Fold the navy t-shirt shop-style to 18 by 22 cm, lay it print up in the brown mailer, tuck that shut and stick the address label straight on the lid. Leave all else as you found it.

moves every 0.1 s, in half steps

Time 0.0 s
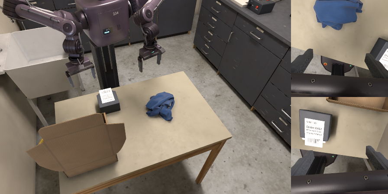C548 R416677442500600500417500444110e350594476 L504674468500600500417500444110e524595540

R500498503 L501498504
B502503498
B509511492
L502500503 B517521483
B525530475
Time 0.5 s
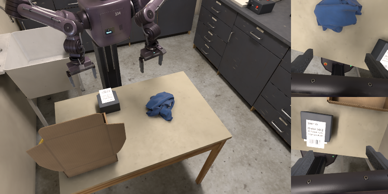C548 R418677442501600500415501447110e354593478 L508674465500600500415500447110e530595537

B532538470
B537544466
B539547463
B539546462
B537544464
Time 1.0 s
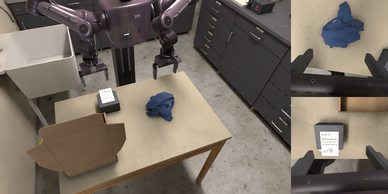C548 R434677440500600500409500459110e373594484 L526674450500600500409500459110e555595520

B533539468
B528533473
B521525479
B513515487
B504505495
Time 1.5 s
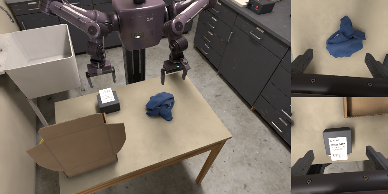C548 R443677437500600500406500467110e386594487 L535674440500600500406500467110e571595505

hold
hold
hold
hold
hold
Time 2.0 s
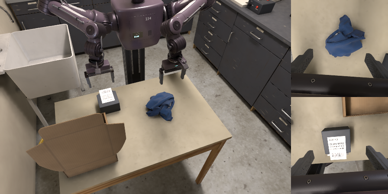C548 R441677437500600500406500466110e386594487 L533674441500600500406500466110e571595505

hold
hold
hold
hold
L514502514500506500496e507492509
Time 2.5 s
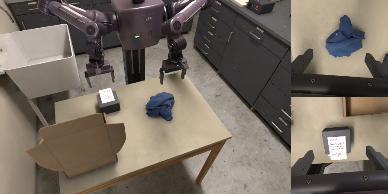C548 R441677437500600500406500467110e386594487 L533674441500600500406500467110e571595505

L527506527500512500489e519484523
L539508543498516501500e536488533
L548510551500520500482e550496537
L552512556500522500500e551500539
L552512556500524500493e549500543
